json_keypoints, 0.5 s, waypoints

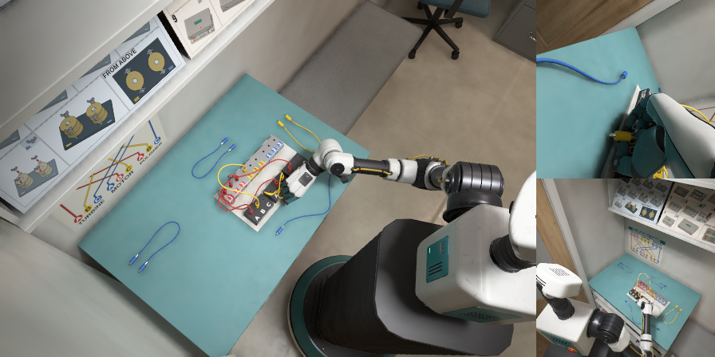R 414 -262 13, 43 -2 -90, 32 94 13, 13, tips 17 27 106, 17 67 107, 6 43 74, -10 40 66, -21 38 60. Base. Camera 442 261 1272, 4 -41 -91, -98 -20 5
{"arm": {"points": [362.2, -259.3, 121.4, 408.9, -277.7, 11.1, 419.5, -246.3, 15.4], "thumb": [17.3, 26.8, 106.0], "index": [17.4, 67.2, 107.4], "middle": [6.0, 43.3, 74.5], "ring": [-10.1, 40.0, 65.9], "little": [-21.0, 38.5, 60.0]}, "base": [0.0, 0.0, 0.000]}

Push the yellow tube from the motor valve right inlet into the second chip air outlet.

{"arm": {"points": [362.7, -261.4, 122.1, 409.5, -279.4, 11.9, 419.8, -248.7, 16.1], "thumb": [16.8, 28.0, 106.5], "index": [17.4, 67.0, 107.4], "middle": [6.0, 43.4, 74.9], "ring": [-10.1, 40.0, 65.7], "little": [-21.0, 39.5, 60.0]}, "base": [0.1, 0.1, 0.000]}
